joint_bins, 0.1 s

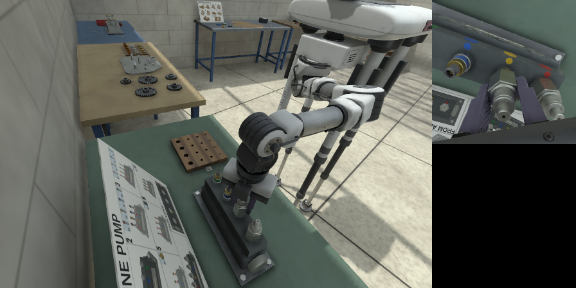R joints -59 106 96 68 72 91 -34, 810 255 156, 0 0 -100, -43 90 0, 32. Torso joints 584. Base. Camera 1063 439 596, -49 -60 -64, -81 58 8

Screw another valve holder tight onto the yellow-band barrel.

128 127 129 129 129 127 128 46 128 128 128 128
